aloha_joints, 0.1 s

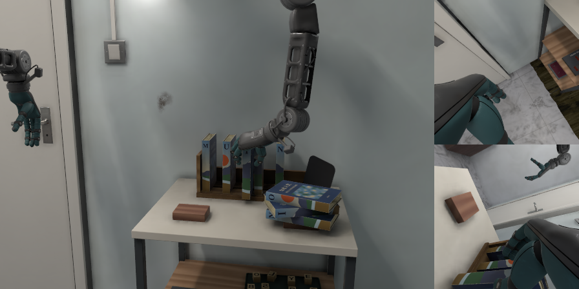R joints -31 69 -63 78 -135 -54 126, 78 -432 156, 59 -4 -81, 25 96 13, 40, tips 15 19 124, 21 74 125, 4 74 125, -13 75 121. L joints -40 18 -6 127 12 -81 1, 171 241 246, -55 11 -83, -80 23 56, 96, tips 15 12 123, 21 -106 124, 4 -106 125, -13 -107 122. Torso joints 716. Base. Camera -1154 -115 507, 96 -17 -23, -18 -98 0
[-0.706, 0.316, -0.105, 2.212, 0.206, -1.410, 0.011, 1.00, 0.015, 0.012, 0.123, 0.021, -0.106, 0.124, 0.004, -0.106, 0.125, -0.013, -0.107, 0.122, -0.541, 1.207, -1.096, 1.369, -2.364, -0.950, 2.196, 0.42, 0.015, 0.019, 0.124, 0.021, 0.074, 0.125, 0.004, 0.074, 0.125, -0.013, 0.075, 0.121, 0.716, 0.000, 0.000, 0.000]

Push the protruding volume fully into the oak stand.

[-0.706, 0.316, -0.105, 2.212, 0.206, -1.410, 0.011, 1.00, 0.015, 0.012, 0.123, 0.021, -0.106, 0.124, 0.004, -0.106, 0.125, -0.013, -0.107, 0.122, -0.533, 1.059, -1.077, 1.204, -2.326, -0.972, 2.107, 0.42, 0.015, 0.019, 0.124, 0.021, 0.074, 0.125, 0.004, 0.074, 0.125, -0.013, 0.074, 0.121, 0.716, 0.000, 0.000, 0.000]
